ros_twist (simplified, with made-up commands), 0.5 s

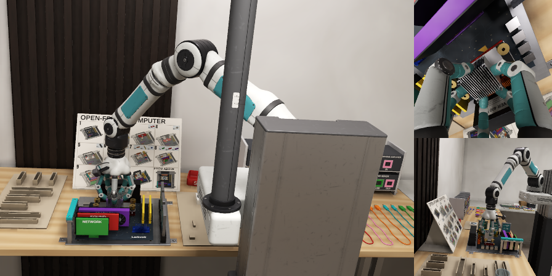R 468 458 76, -1 0 -100, 100 0 -1, 52, tips 0 -39 147, 32 -11 146, 17 27 146, -18 27 145, -33 -12 146. Base. Camera -950 377 805, 93 -15 -33, -12 -99 9

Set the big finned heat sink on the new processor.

twist: {linear: {x: -0.001, y: -0.001, z: -0.027}, angular: {x: 0.00, y: 0.00, z: 0.00}}
gripper: {position: 0.034}
thumb: {thumb_x: 0.000, thumb_y: -0.034, thumb_z: 0.015}
index: {index_x: 0.041, index_y: -0.013, index_z: 0.024}
middle: {middle_x: -0.003, middle_y: 0.039, middle_z: 0.014}
ring: {ring_x: 0.005, ring_y: 0.034, ring_z: 0.013}
little: {little_x: -0.041, little_y: -0.010, little_z: 0.024}
cmd_vel: {linear: {x: 0.000, y: 0.000}, angular: {z: 0.000}}
